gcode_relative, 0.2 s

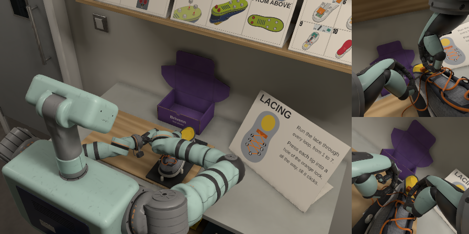R 515 15 114, 21 15 -97, 98 -8 20, 0, tips 15 32 90, 16 46 92, 5 36 62. L 523 62 103, 46 -56 -69, -84 -2 -54, 0, tips 15 -32 91, 16 -44 92, 5 -37 53. Base. Camera -366 -492 1150, 66 37 -65, 49 -87 0

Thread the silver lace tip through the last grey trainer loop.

T1 G91 G1 X0.5 Y1.9 Z-5.2 A0.0 B0.0 C0.0 S0.2
T1 M100 (thumb) -0.1 -2.9 -0.4
T1 M100 (index) -1.1 3.6 -0.3
T2 G91 G1 X-0.2 Y-5.4 Z-0.8
